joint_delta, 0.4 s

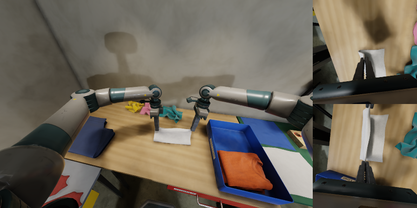R joints 88 33 -101 93 -77 80 -32, 579 -152 113, -25 11 -96, 97 0 -25, 3. L joints 77 27 -87 94 -87 88 -23, 559 78 94, -24 -11 -96, 97 0 -25, 6. Torso joints 741. Base. Camera 141 13 675, 75 13 -65, 16 -99 0

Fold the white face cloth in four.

R461420497292561566377502 L486445494324558537383501 T502 B500500500
